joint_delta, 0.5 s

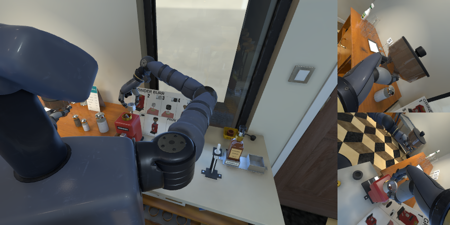R joints 85 40 -73 84 112 -78 -48, 556 -131 304, 0 0 -100, 0 100 0, 33, tips 14 22 124, 24 71 126, 6 70 125, -10 42 56, -22 42 51. L joints 16 38 -30 124 -18 -48 147, 589 173 303, 75 -66 -4, -66 -75 4, 18, tips 18 -38 124, 24 -80 129, 3 -63 127, -13 -113 120, -31 -111 98. Torso joints 709. Base. Camera -162 -162 763, 78 -18 -59, -23 -97 0

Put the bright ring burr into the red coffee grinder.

R460422492411478514425485t504537486i497479494m500482494r500500500l501499501 L500501500501501500500485t503481494i499511499m500504499r500500500l500499499 B500500500
